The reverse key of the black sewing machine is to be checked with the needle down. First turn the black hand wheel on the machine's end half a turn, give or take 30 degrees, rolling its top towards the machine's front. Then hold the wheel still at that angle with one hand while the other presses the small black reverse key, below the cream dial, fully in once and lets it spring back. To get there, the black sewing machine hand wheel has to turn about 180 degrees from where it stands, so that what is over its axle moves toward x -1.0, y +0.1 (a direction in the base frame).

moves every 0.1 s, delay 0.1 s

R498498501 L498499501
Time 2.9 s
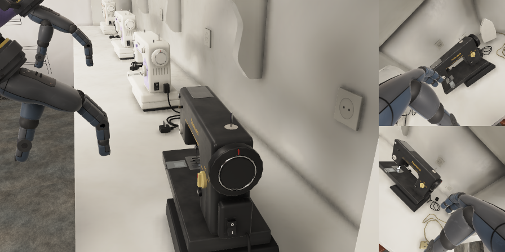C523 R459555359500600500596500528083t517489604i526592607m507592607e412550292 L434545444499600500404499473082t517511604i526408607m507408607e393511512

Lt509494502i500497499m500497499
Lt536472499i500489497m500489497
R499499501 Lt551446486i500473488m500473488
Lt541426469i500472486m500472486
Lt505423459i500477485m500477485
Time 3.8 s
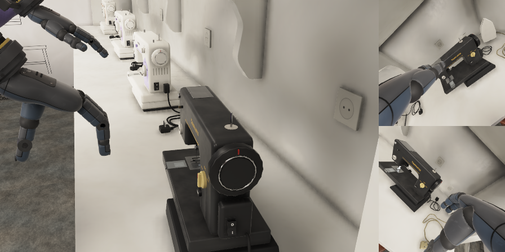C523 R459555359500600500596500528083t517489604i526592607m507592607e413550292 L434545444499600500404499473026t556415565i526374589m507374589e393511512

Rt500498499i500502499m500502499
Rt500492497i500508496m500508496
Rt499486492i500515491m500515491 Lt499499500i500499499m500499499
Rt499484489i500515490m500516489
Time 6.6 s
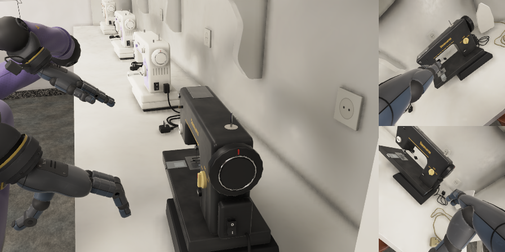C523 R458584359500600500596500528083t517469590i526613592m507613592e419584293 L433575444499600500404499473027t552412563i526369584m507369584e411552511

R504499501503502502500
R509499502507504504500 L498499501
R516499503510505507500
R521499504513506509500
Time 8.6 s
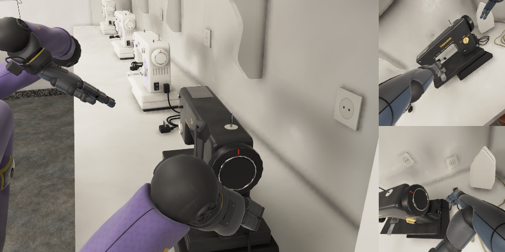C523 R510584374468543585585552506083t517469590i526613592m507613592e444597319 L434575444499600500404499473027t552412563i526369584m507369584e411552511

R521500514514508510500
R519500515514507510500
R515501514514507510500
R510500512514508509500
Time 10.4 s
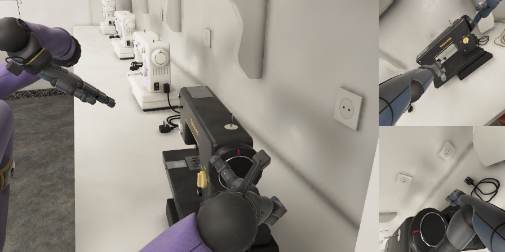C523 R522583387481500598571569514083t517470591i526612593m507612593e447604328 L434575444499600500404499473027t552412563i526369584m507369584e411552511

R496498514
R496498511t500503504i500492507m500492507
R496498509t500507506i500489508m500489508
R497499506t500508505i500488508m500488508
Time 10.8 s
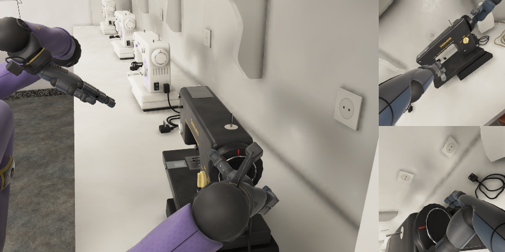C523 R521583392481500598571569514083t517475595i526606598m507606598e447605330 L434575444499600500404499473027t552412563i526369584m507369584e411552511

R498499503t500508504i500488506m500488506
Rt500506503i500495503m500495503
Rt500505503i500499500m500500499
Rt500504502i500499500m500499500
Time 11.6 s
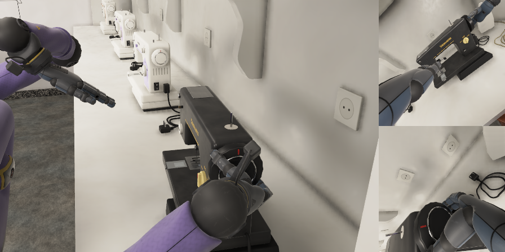C523 R521584394481500598571570514083t516486602i526593605m507593605e448606330 L434576444499600500404499473027t552412563i526369584m507369584e411552511

R497497501501500496500t501521504i500477502m500487502
R497496501502500489500e497506497
R497497502504499480500t500519504i500480502m500488502e494513497
R498497502506499471500i500478502
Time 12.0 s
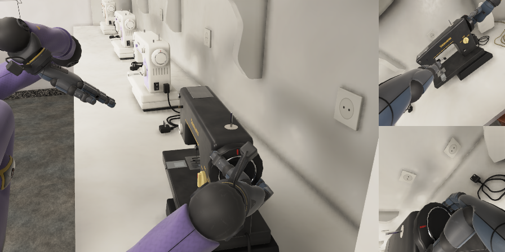C523 R521584394481500598575564514083t517487603i526592606m507592606e447607329 L434575444499600500404499473027t552412563i526369584m507369584e411552511

R498497502507500465500t500520503i500477502m500487502
R497497502508500460500
R497497502508499458500 L499499500500500499500
R498497503508499459500e497526535 L501503498e499499501
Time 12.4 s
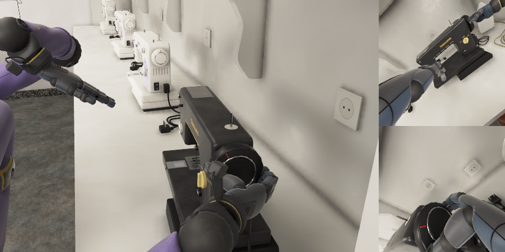C523 R521584393481500598596519519083t517488603i526593606m507593606e442618330 L434575444499600500404499473027t552412563i526369584m507369584e411552511

R498498503509500460500e501522546 L503506495500501498500e498496500
R498498503509500461500t500518503m500486502e505512547 L506510493500502497500e497494499
R498498503508499463500 L510516488500503496500e498492495
R497498503507500467500t500510502i500486502m500492502 L514521483500504495500e498490493
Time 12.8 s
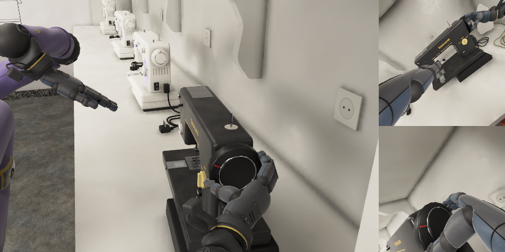C523 R521583393481499598590460517083t517488603i526593606m507593606e442627346 L436578442502600500403502474027t552412563i526369584m507369584e411550511

R497498503505500473500t500502500i500498500m500499500 L517525480500505495500e501493488
R497498503503500482500t500498499i500502499m500502499 L520527480501505494500e507503486
R497497503t499496498i500503498m500503498 L521526479501505493500e511510482
R498498503500500501500t500494497i500508495m500507496 L521527479500504494500e513516483
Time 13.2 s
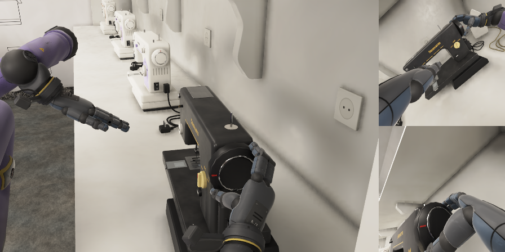C523 R521584393480500598567427513083t517487603i526595605m507595605e445624354 L444589434509600501402509481027t552412563i526369584m507369584e411547505

R498498502499500509500t500490494i500509494m500508495 L522527480500504494500
R499499500497500517500t503491494i500507495m500507495 L523527481500505493500e514526484
R499499500494500526500t501496497 L524527481501505493500e512524485
R499498500493500533500t500500499i500501499m500501499 L524525482501505494500e511526484
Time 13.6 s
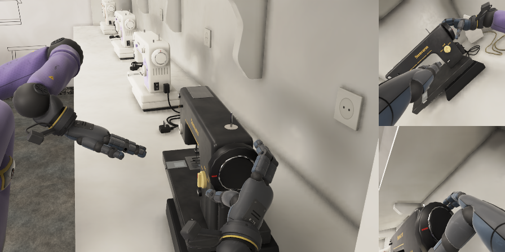C523 R520583394480499598576436515083t517477598i526603600m507603600e444626352 L455602425519598501403519488027t552412563i526369584m507369584e417555497

R498497500493500536500 L522521484500504494500e510531489
R498499500492500538500e498490468 L521520488500504495500e509538492
R498498501492500540500 L520517490500503496500e507538494
R499498500492501542500 L519515491500503496500e505535493
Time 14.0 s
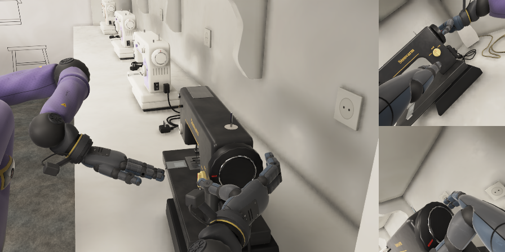C523 R520583394480500598597485520083t517477597i526604599m507604599e441625340 L465612417527596501404527495027t552412563i526369584m507369584e421568492

R499498500492501542500t500503502i500496502m500496502 L519514492500503496500e503530494
R499498500492500540500i500497501m500499501 L518512494500503496500e502522494
R499498500493500535500t499500500i500499501 L516509496500502496500e501517495
R498497500495500526500t500507504i500489506m500489506 L512506498500502497500e500512496
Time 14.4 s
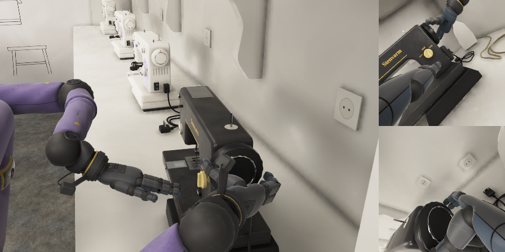C523 R521584394480500598584552517083t517479598i526602600m507602600e446611332 L475619413533595500405533499027t552412563i526369584m507369584e423582488

R498497501497500517500t500510505 L508504499500501498500
R498497501498500508500t500510505i500489505m500489505
R498499501500500500500t500507504i500501500m500502500
R497498502502500491500t500500499i500497501m500499500 L499498501
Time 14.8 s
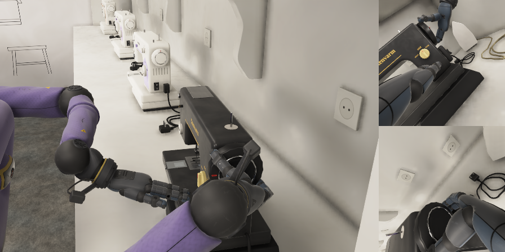C523 R521583394481500598571569514083t517485602i526594605m507594605e448607332 L479622412535594499406535501027t552412563i526369584m507369584e423584488

R498498502503500483500t500509502i500489502m500495501
R499498502505500474500t500518503i500479502m500489502
R498498501507500467500t500519504i500480502m500490502
R498498501508499462500t500521504i500478503m500488503
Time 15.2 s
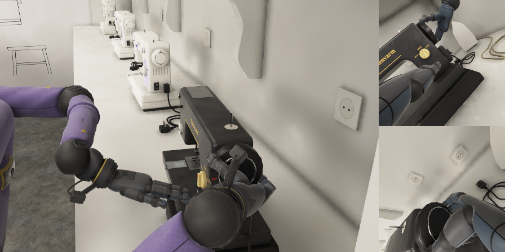C523 R521583394481500598585550516083t517487602i526593605m507593605e445613332 L479621413535594499406535501027t552412563i526369584m507369584e423584488

R498498502508499459500t499522504
R497498502508500459500
R497498502508499460500i500479502
R498498503508498462500e505510540
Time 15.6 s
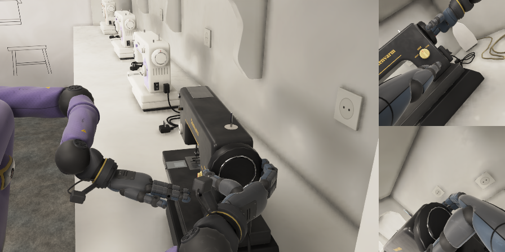C523 R521583393482500598597484518083t517487603i526593606m507593606e441626341 L479621413535594499406535501027t552412563i526369584m507369584e423584488

R498498503508499463500
R497498503507499465500
R497498503505499472500
R497498503503499479500
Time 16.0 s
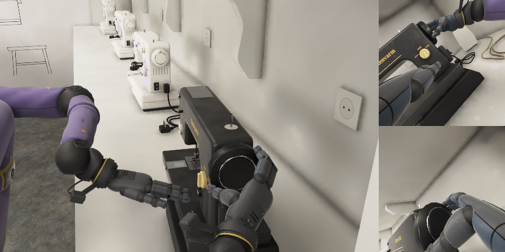C523 R521583393481499598576436514083t517487603i526593606m507593606e444625353 L479621413535594499406535501027t552412563i526369584m507369584e423584488

R497498503501499488500t498521503i500480502m500489502
hold
R497498503500499500500t498519503
Rt498518503i500480502
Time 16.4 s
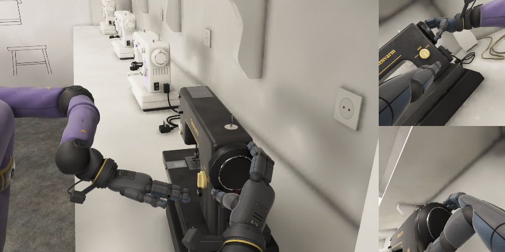C523 R521583393481499598565425512083t517488603i526593606m507593606e446624355 L479621413535594499406535501027t552412563i526369584m507369584e423584488

Rt498514502i500483502m500491502
Rt498508501i500488502m500493501
Rt498504500i500491502m500495501 L498498501
R498497504t498499499i500493502m500496501 L497497501
Rt498498498i500494501
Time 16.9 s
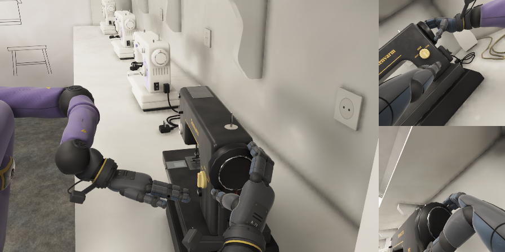C523 R521584393480499598566426512083t517488603i526594606m507594606e446624355 L479621413535594499406535501027t552412563i526369584m507369584e423584488

Rt498503500i500490501m500494501
Rt499513503i500485502m500492501 L499498501
Rt500523505i500479502m500489502
L500498501
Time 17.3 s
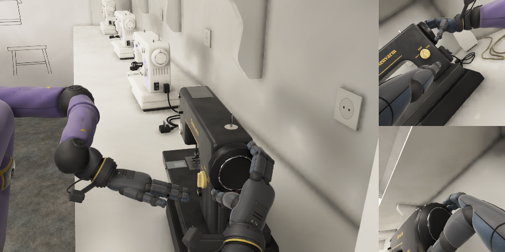C523 R521583394481498598566425511083t516486602i526592606m507592606e446624355 L479621413535594499406535501027t552412563i526369584m507369584e423584488

Rt500524504i500478502m500488502 L502498501500501500500
L503498501
L503498501
L503498501500500500500
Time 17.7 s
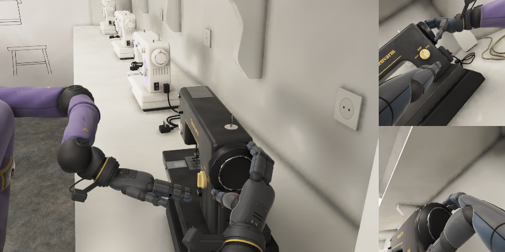C523 R521583393481498598566425512083t516487603i526592606m507593606e446624355 L480621413534594499406534501027t552412563i526369584m507369584e423584488

L503498501
L503498501
L503499502
Rt500521503i500478502 L502499502
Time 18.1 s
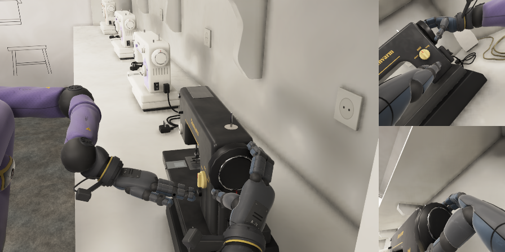C523 R521583393481499598565425512083t517488603i526593606m507593606e446624355 L482621413534594499406534501027t552412563i526369584m507369584e423584488

L502498502
Rt499519503i500479502 L503498502
Rt499516502i500481502m500489502 L504498502
Rt499509501i500486502m500492501 L504499502
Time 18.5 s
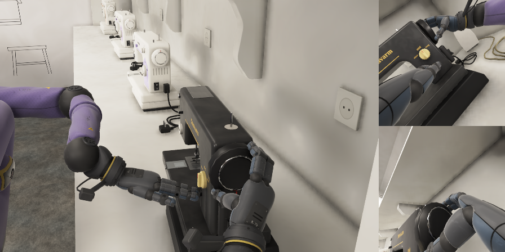C523 R521583393480499598565425512083t517488603i526593606m507593606e446623355 L483621413534594499406534502026t552412563i526370584m507370584e423584488

R498498501500500500500t499504500i500490502m500494501 L499499501m500501500
Rt499501500i500491502
Rt499501500m500494502 Lm500500499
Rt499503500 Li500501500
